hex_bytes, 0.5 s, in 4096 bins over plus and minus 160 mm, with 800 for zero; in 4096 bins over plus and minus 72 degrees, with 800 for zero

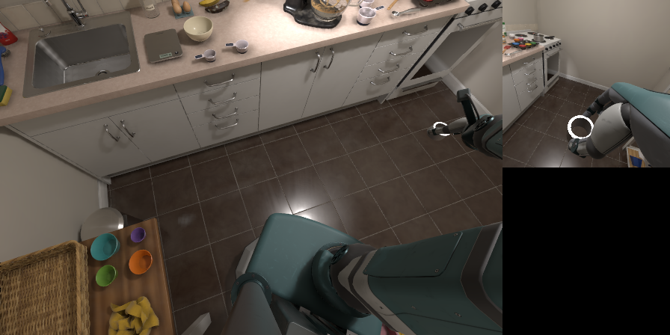R 508 484 327, -10 88 46, 97 0 22, 24, tips 15 19 124, 15 74 125, 6 44 67. Base. Head 24 66. Camera 1695, 0 91 41, 100 0 0

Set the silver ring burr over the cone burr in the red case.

800800800800800800E68800800800800800800800800800D157A1706800800
